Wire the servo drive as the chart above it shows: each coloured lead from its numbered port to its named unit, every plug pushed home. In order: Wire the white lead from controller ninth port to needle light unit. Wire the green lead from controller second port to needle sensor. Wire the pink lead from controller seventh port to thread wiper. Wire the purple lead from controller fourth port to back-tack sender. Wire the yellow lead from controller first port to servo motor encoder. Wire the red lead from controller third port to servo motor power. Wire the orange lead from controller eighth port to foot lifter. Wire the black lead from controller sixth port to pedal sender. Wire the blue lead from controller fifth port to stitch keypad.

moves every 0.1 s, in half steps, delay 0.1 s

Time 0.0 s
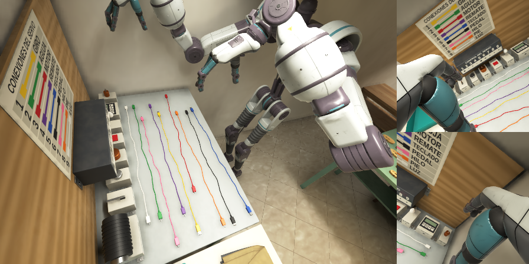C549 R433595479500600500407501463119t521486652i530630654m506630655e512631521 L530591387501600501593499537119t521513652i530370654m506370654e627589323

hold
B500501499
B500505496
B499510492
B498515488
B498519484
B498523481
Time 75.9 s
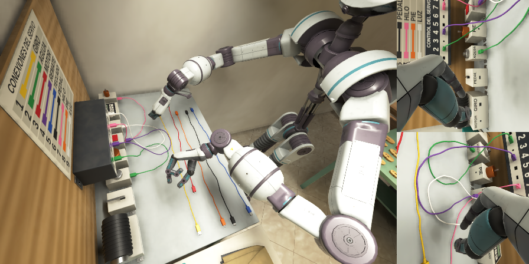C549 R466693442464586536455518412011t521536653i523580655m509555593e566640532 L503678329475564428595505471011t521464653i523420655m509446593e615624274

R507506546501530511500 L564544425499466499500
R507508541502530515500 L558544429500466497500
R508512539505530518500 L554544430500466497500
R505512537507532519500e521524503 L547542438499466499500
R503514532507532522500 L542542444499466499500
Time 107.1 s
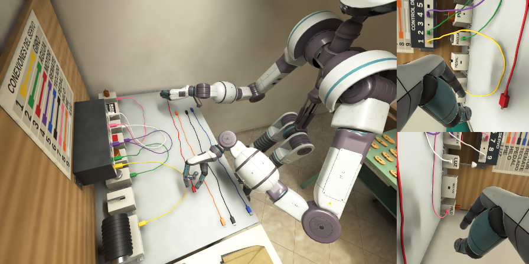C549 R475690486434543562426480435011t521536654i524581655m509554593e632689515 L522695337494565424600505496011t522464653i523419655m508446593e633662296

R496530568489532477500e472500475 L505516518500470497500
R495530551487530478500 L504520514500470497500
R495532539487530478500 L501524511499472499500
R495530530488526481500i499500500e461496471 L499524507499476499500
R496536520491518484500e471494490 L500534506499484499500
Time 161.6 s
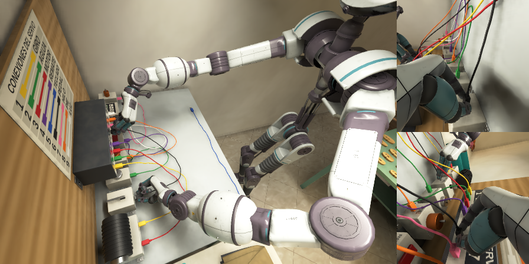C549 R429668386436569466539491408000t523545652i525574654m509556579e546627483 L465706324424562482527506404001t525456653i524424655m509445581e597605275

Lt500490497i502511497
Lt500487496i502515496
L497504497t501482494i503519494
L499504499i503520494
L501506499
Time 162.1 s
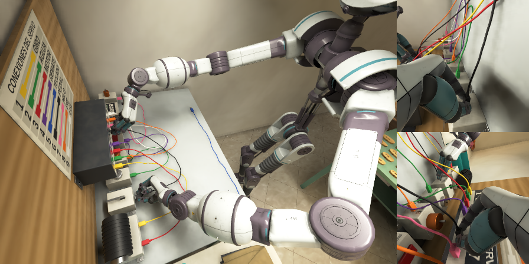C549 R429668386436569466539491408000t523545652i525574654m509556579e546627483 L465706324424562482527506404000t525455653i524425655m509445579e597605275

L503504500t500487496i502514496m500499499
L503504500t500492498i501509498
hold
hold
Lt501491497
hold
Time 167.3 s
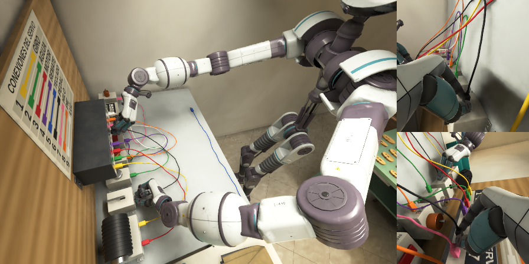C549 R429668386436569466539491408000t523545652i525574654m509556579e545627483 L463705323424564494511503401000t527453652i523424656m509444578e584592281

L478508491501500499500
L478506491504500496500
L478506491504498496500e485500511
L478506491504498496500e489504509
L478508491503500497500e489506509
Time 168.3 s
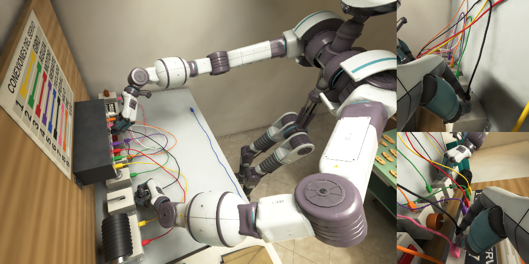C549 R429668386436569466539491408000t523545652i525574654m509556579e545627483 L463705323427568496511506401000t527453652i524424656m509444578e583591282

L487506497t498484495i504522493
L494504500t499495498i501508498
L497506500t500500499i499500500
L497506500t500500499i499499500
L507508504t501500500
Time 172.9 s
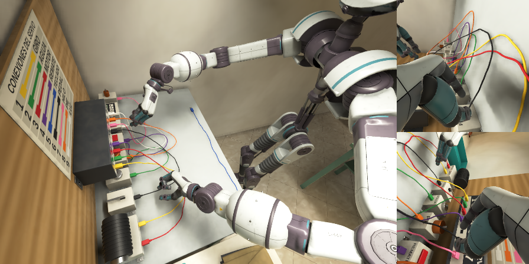C549 R448661396431569478522492403011t522536653i524580655m508554593e553633513 L488698327430568480532505405011t522464653i523420655m509446593e620604265

R518500513500508500500 L521496500500490500500e543544500
R518504513500508500500 L521498500500490500500
R516502512500508500500 L518496500499490501500
R515502513500510500500 L518496500499488501500
R516504515500510500500 L520498502499488501500
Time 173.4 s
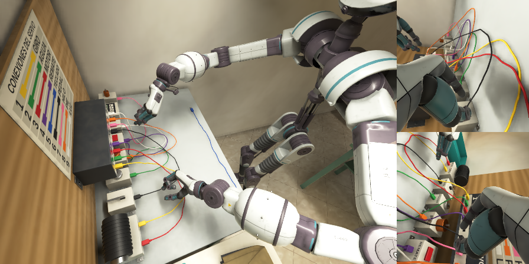C549 R453662399429569484515492401011t522536653i524580655m508554593e556634519 L494697326432568473540505409011t522464653i523420655m509446593e630614265

R521506516501510501500 L523498501500488500500
R528506525501512501500 L536496502500484500500
R535508533500516500500 L547496501499480501500
R541512539500520500500 L552496501499478501500
R548514542501522501500 L560494502499474501500
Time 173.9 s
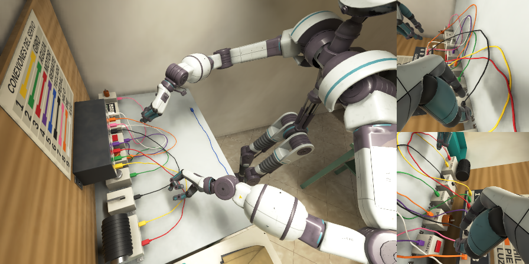C549 R459664406428569493503492400011t522536653i524580655m508554593e561639524 L503696326436568464553504415011t522464653i523420655m509446593e640620266

R556518552503524500500 L569494500499470501500
R562522563503526500500 L582496501499466501500
R569526570501530501500 L591494500497464500500
R572528575503530503500 L596494500497464500500e567530514
R573532578503530503500 L598496498497464500500e566532519
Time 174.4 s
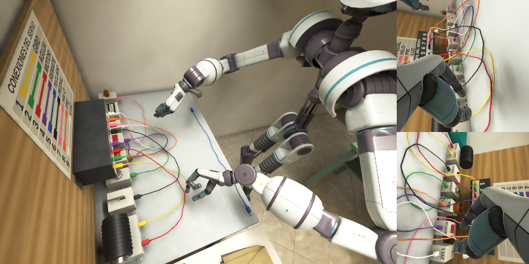C549 R475669422428569510480493402011t522536653i524580655m508554593e576651534 L524694325449568447574504433011t522464653i523420655m509446593e656626267

R571532576503530500500 L596498497497464500500e564532522
R571536576503532500500 L593500497497464500500e558534525
R568536577504532501500 L593502497496462499500e556540528
R570540578504532501500 L596504497496462499500
R568536577504532501500e580526528 L593502497496462499500
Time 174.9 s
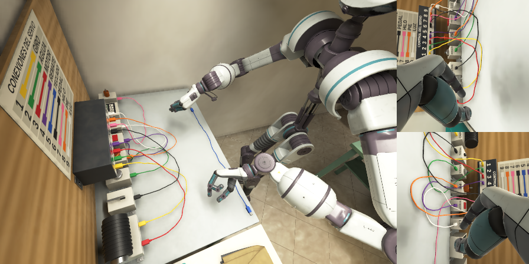C549 R494677443433568530456495411011t522536653i524580655m508554593e598662544 L550694323468567433591504459011t522464653i523420655m509446593e672633272

R568540577503532500500 L591506497497462497500
R564542573503532500500 L588506498499460499500
R560544572504534501500 L583510496497460500500
R555544565504534501500 L578512497496460499500e545558558
R549542559504534501500 L569514497497460497500e536558559
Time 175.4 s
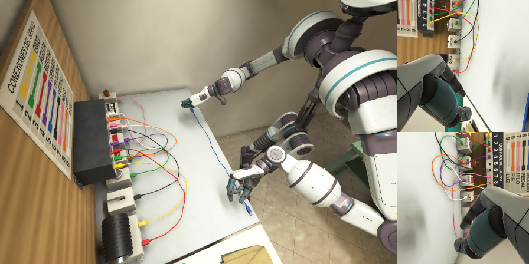C549 R510687464443567548432495426011t522536653i524580655m508554593e619668550 L574695322491566426600504492011t522464653i523420655m509446593e688644283

R543542551503534500500 L558516498497460497500e526562564
R537540543503534500500 L548520500497460497500e520566568
R529540534504534498500 L537524501497460497500e507568570
R521540524506532500500 L527528500499460499500e503570578
R514542515504528501500 L516532500499466499500e510572592
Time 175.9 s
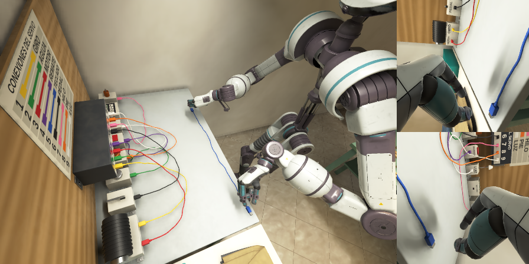C549 R521697476459566563414496449011t522536653i524580655m508554593e632674547 L589699321519565426596503527011t522464653i523420655m509446593e695658298

R508548509503520500500 L509540502499476499500e520562592
R506544505501512499500 L506540502499486499500e524544578
R503532503 L502532504e522526554
R501522499 L500520503e515514532
L499510501e508506515
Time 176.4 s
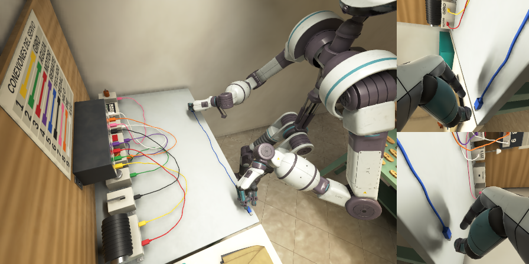C549 R523706479468565569408497460011t522536653i524580655m508554593e635679540 L591707321530564430591503542011t522464653i523420655m509446593e700671318

hold
hold
hold
R501502501
hold
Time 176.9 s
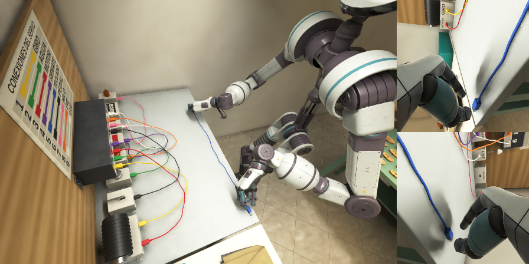C549 R523707479468565569408497460011t522536653i524580655m508554593e636679540 L591708321530564430591503542011t522464653i523420655m509446593e701671320

L501498501
R501498501 L504496501
hold
hold
hold
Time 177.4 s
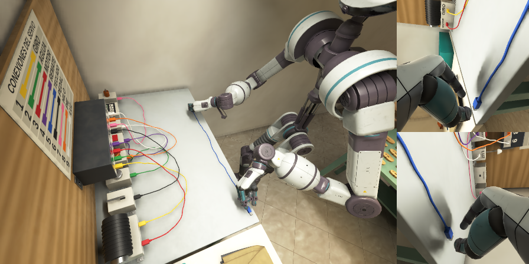C549 R523707479468565569408497460011t522536653i524580655m508554593e636679540 L592707321530564430591503542011t522464653i523420655m509446593e702671319

hold
R499510499 L500510497499502499500
R499522499501498501500 L504522496499504499500
R499532499501496501500 L505532494500504500500
R500532500 L504532496
R500524500e500498503 L501526499
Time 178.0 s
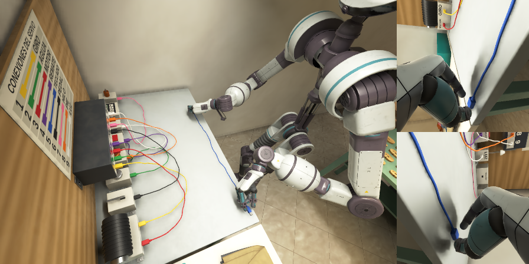C549 R523712479466564569409497459011t522536653i524580655m508554593e637679540 L592712320529564429592503540011t522464653i523420655m509446593e703670319

R500516500 L500516500
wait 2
Rt501499500
L500502500
Rt501501501i500498500 Lt501499500i500502500
Rt501504501i500494500 Lt501496500i500506500
Rt501504500 Li501506500
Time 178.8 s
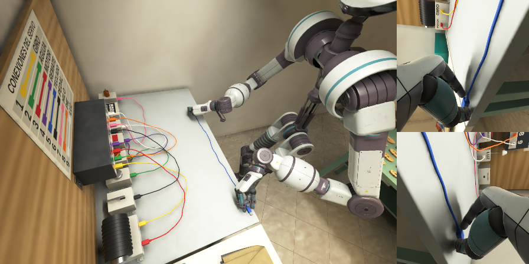C549 R523714479466564569409496459011t520536653i523580655m508554593e637679540 L593715320529564429592503540011t520464653i523420655m509446593e703670320

Rt502506500i501493500 Lt501496500i501507499
Rt501507500i501493500 Lt501496500i501508499
Ri501492499 Lt501496500
Rt501502499i501495498 Lt501496500i501506500
Rt501505498i501491497m500500499 Lt501499500i501504499
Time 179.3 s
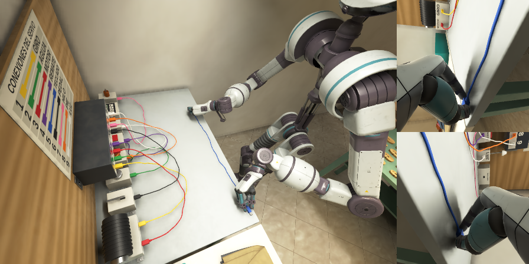C549 R523714478466564569409496459002t521542654i523575656m508554593e637679540 L592715320529564429592503540003t521460653i524426656m509446593e703670320

Rt502510497i502487496m500499496 Lt501494498i501508497m500500497
Rt502512496i503485495 Lt501490497i502512496m500501496
R500502500m500500496 L500502500t501489497i502513496
R501496499t502512496m500500496 L500494503t501489497i502514496m500500496
R504486496m500500496 L499484504m500500496
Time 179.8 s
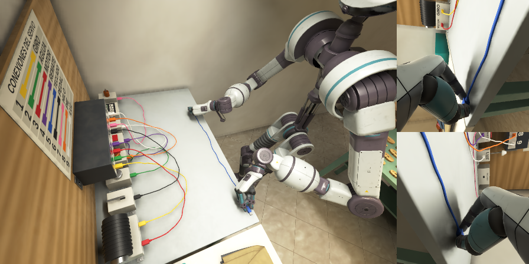C549 R523714479466564569409496459000t521543653i524574655m508553589e637679541 L592715320528564429592503540001t521458653i524427655m509446590e703670320

R505466491i502486496m500500496 L495466509500502500500t502491498i502511497m500500496e490500494
R503450487500498500500t502509498i501490498m500500496 L491452513497504500500t501494499i501507498m500500496e484502491
R502438480500492500500t501505499i500493499m500500496 L487442518492508501500t501495499i501506498m500500496e481502488
R500434473501484499500t501506499i500493498m500501497 L482436524486514504500e479498479
R497426468500478500500 L478430528481522507500t502493498m500499498e479492473
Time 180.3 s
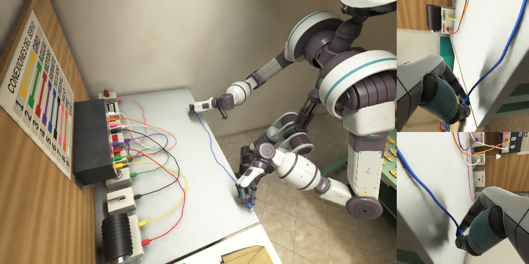C549 R524705476464564568410496456001t521542653i524573656m509554583e635678541 L590705323526562426593504536002t521460653i524428655m509446584e701670318

R493428462500474500500t502509498i501492498 L473434530476528506500e477488466
R486428456500472500500t502510497i501491497m500501499 L465436530475530507500t501492498i501507498m500499498
R477430448500470500500t502511497i502490497m500501498 L455440532476530508500t501491498i501509498m500499498
R468438440499470499500t502512497i502488496 L445448534478530510500t501490497i501510497
R461442436499470499500t502513496i502487496 L438452533479532511500t502489497i502511496m500500498
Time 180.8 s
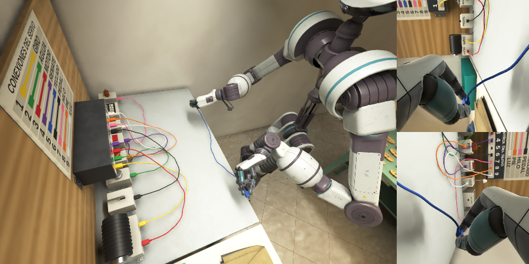C549 R520686464449564558423496436002t521542653i524573656m509555580e626674544 L581687330503548412598515511002t521459653i524427655m509445580e694668310

R455446430499468499500 L430458534484532509500t502488497i502512496e448492465
R449450425499468499500 L423464533486532509500m500500499e445492462
R443456420499468499500 L417472533489534509500e444490467
R438462419499468499500 L414478533492534509500e444490467
R434464418500468500500 L410480532495534506500e441486467
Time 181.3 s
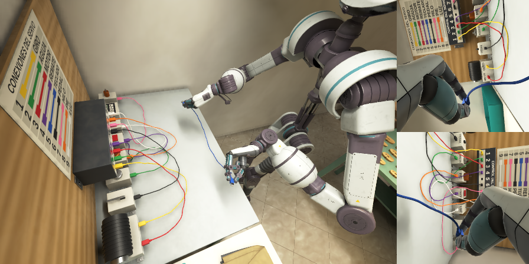C549 R508673445436564542443497418002t521542653i524573656m509556579e607670539 L561676339474533409595523481002t521459653i524428655m509444579e681667303

R434472418499468499500 L410486529497534503500e439482467
R431474418497470500500 L408490528500534503500e437478466
R430482419499470499500 L407496527501534499500
R426482418499468499500 L404498524504534496500
R424484420497468500500 L402500523505536494500
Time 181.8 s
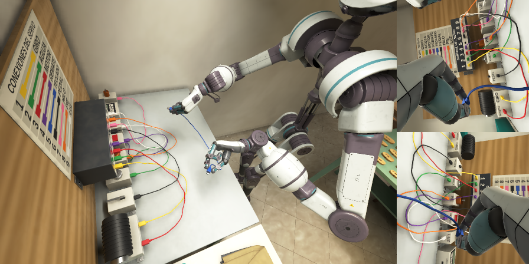C549 R491665423427564524466498406002t521542653i524573656m509556579e587663529 L536672347448530420585525454002t521459653i524428655m509444579e665665296

R426492421497468500500 L404506521506536490500e431458457
R426494424499466499500 L403506519506536487500e425450455
R425494428499466499500 L407508514507536483500e425444455
R427500435497468497500 L413516511507536480500e428438455
R431506439497468497500 L417518506507536477500e426432453
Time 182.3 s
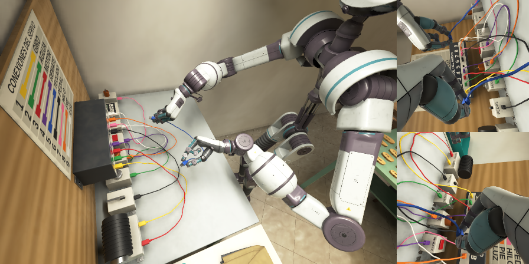C549 R472662402424565503494498400002t521542653i524573656m509556579e568650520 L510674353431538439571520432002t521459653i524428655m509444579e647656287

R433502446497468500500 L419516503507536477500e424424456
R441508455497470500500 L428520500506534476500e425418458
R444508464499470499500 L436520497503534473500
R449512470499472499500 L444522493501532472500
R450510475499474499500 L447522488501530474500e435424477
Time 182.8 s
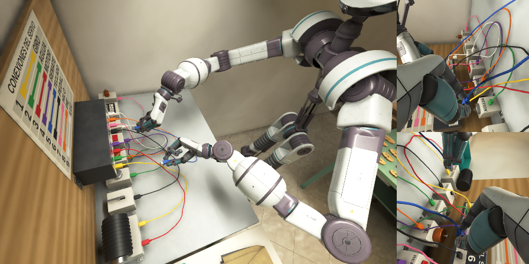C549 R456664387426565482520497402002t521542653i524573656m509556579e555636512 L491679356425554461551510415002t521459653i524428655m509444579e627638277

R453514477499480499500 L449528485502522480500e447452493
R455512479500486500500t502511497i502489496m500500499 L451530486503516487500e453470501
R455510481t502512497i502487496 L452528484504508493500e461482508
R459514485500498500500 L458532484e468496512
R470510489t503513496 L470524489e479502511
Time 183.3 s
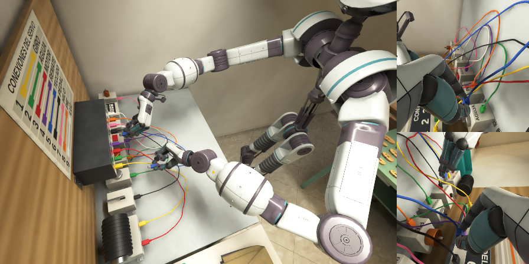C549 R444667381430565471536496407002t521542653i524573655m509556578e549631499 L478687353428564474537504407002t521459653i524428655m509444579e614627276

R480508493 L481516494t502490497e486502506
Rt502509497i501491497 L491506498t501493498i501508498e495500503
Rt502506499i501493498m500500501 Lt501494498i501507498m500500501e497500500
Rm500500502 Lt501494499m500500502
L501502499
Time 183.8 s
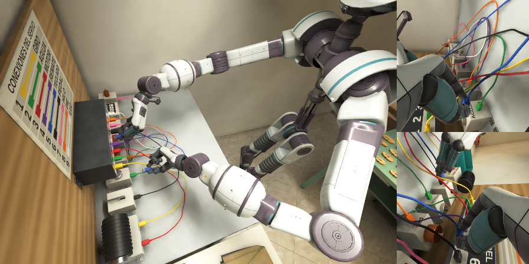C549 R439668379430565470536496407002t521542653i524573655m509556578e548630493 L473690351428565475536504407002t521459653i524428655m509444579e611627277

Rt501508498i501494498m500500502
hold
R499500499
hold
hold
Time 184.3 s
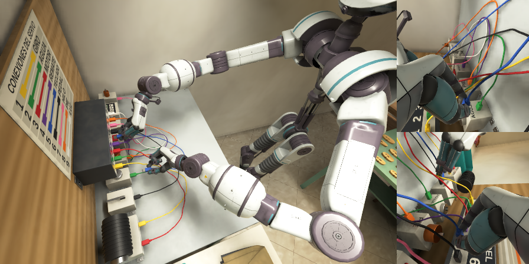C549 R439669379430565471536496407002t521542654i524574655m509556581e548630493 L473691351428565475537504407003t520460654i524428655m509444580e611627277

L500500497m500501501
R500500500
hold
hold
hold
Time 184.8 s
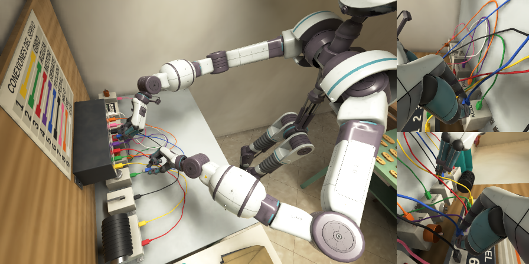C549 R439668379430565471536496407002t521542653i524574655m509556581e548630493 L473691351428565475537504407002t520460654i524428655m509445581e611627277

hold
R497500500499500499500
R496500499497500497500
R496500499497500497500
R494500498497500497500
R491500498497500497500
R490500496
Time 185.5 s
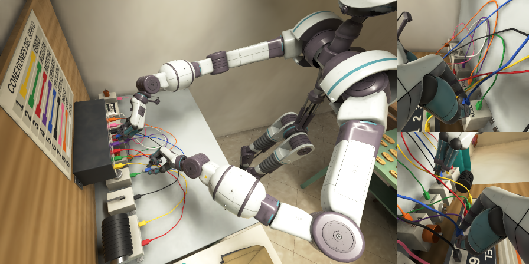C549 R438668379431566469535494407002t521542653i524574655m509556581e547630492 L473691351428565475537504407002t520460654i524428655m509445581e611627277

R491500495
R491498495
R494500498
Ri501492498
R497502500t500509498i501491498
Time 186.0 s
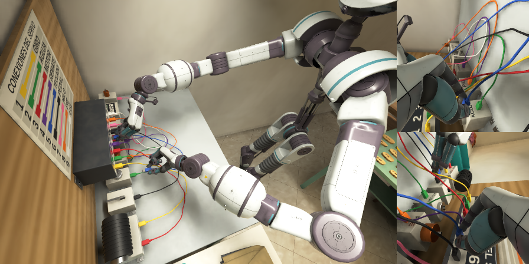C549 R436668378432566469535493407002t522542653i524574655m509556581e547630489 L473690351428565475537504407002t520460654i524428655m509445581e611627277

Rt501510497i502490497m500500499
Rt501511497i502489497m500500498
Rt501512496i502488496
Rt501513496i502487496
R497502500499500501500t501517494i502483494
